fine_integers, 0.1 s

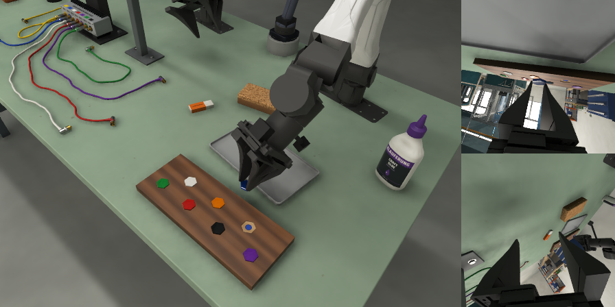R 229 -89 100, 26 60 -76, -39 78 48, 75. L 490 360 50, 72 -15 -68, 17 99 -4, 22. Camera 783 636 545, -46 -52 -72, -75 66 2
22860,-8925,9952,-4329,26032,8218,7500,48981,35968,4994,1747,23122,-1325,2193

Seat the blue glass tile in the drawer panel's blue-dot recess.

22837,-8912,9948,-4341,26032,8221,7500,50936,37918,4939,214,22876,-877,1827
